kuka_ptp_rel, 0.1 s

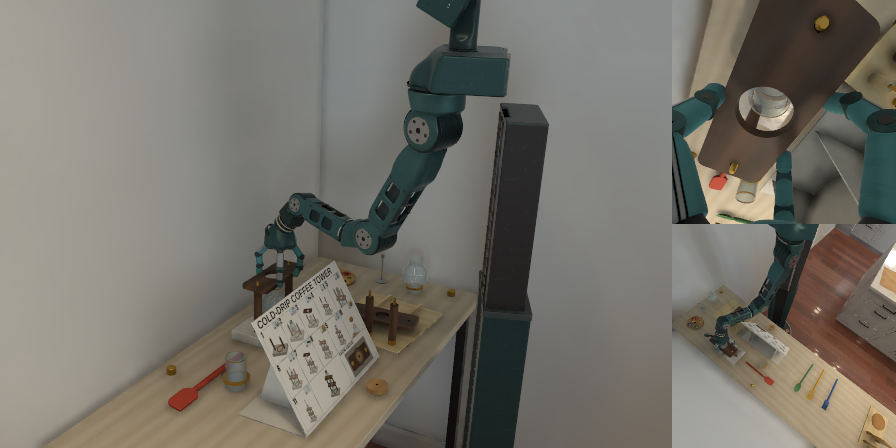R joints 36 21 79 13 -62 161, 486 -268 179, 1 1 -100, -94 33 0, 95, tips 0 -70 152, 44 26 152, -40 23 152. Torso joints 811. Base. Camera 82 1689 1094, 12 -93 -35, -99 -14 3

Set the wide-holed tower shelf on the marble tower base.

GRIP(95.7)
SET_thumb({thumb_x 0.5, thumb_y -5.3, thumb_z -0.6})
SET_index({index_x 0.6, index_y 2.6, index_z 0.1})
SET_middle({middle_x -3.0, middle_y 3.5, middle_z 0.5})
